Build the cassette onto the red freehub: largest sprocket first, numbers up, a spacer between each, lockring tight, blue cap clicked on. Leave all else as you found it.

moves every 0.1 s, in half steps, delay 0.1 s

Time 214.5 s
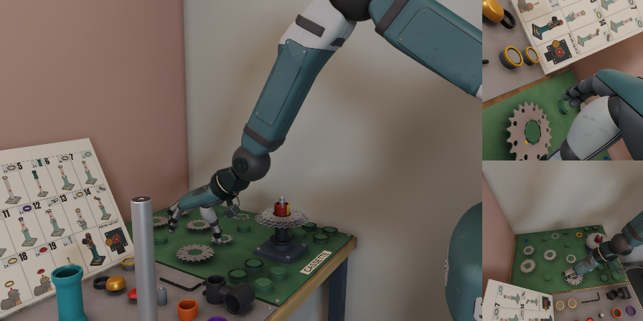C512 R471586457494595529407484532096t515491624i521604625m504603625e543466408

R497500503479524512500
R497500503479524512500
R497500503481522512500
R499500504483522512500
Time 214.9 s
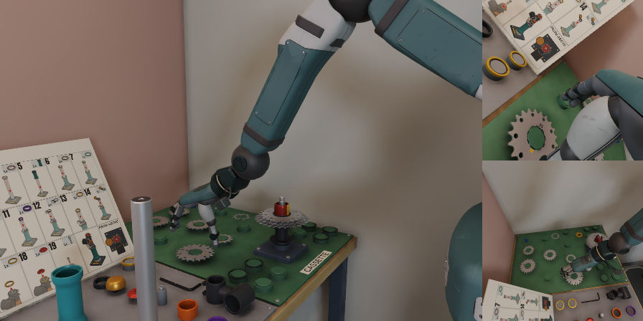C512 R470586457489598516415483550096t515491624i521603625m504603625e543467408

R500500502488514507500
hold
hold
hold
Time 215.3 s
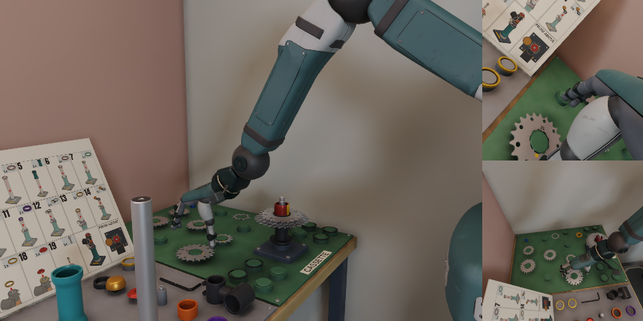C512 R469586457486598510420483558096t515491624i521603625m504603625e543467409

R502514500
R502528499
R500532498
R500526500
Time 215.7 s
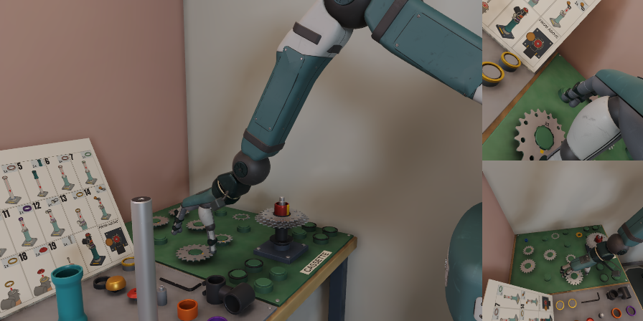C512 R470591457486599510420483558096t515491624i521603625m504603625e541470410

R500520502
R497516503
R495508505
R495502505
